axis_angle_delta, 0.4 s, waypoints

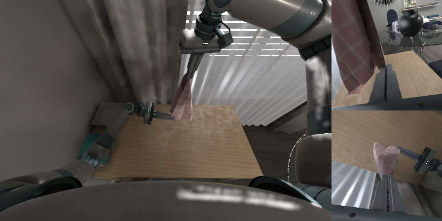R 523 -102 1296, 15 7 -99, -17 98 5, 2. L 484 -41 1016, -9 -97 -24, -100 9 0, 2. Base. Head 0 54. Camera 128 0 1592, 58 0 -82, 0 -100 0

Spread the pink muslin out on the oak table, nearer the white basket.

right position: 0.0 -0.1 -0.1; rotation: 0.32 0.04 -0.95 1.6; gripper: 0.2
left position: 0.1 0.5 0.1; rotation: 1.00 0.08 -0.02 1.0; gripper: 0.0
base: 0.0 0.0 0.0
